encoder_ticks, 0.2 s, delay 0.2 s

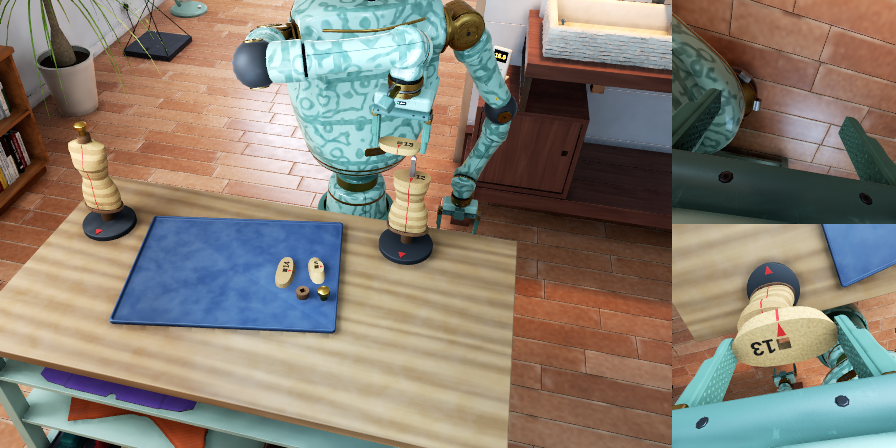R joints 117 20 -90 98 -109 117 72, 430 -49 1145, 0 -1 -100, -53 -85 1, 89. L joints 8 37 -103 54 -18 -22 100, 12 359 462, 0 0 -100, 47 88 0, 110. Torso joints 337. Base. Camera 1453 -477 1862, -73 21 -65, 27 96 0
3379,2279,1029,3165,804,3377,2864,89,2134,2474,872,2663,1845,1803,3187,110,337,0,0,2048

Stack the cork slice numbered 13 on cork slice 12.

3357,2211,1036,3131,795,3357,2912,85,2134,2474,872,2663,1844,1803,3187,110,337,0,0,2048
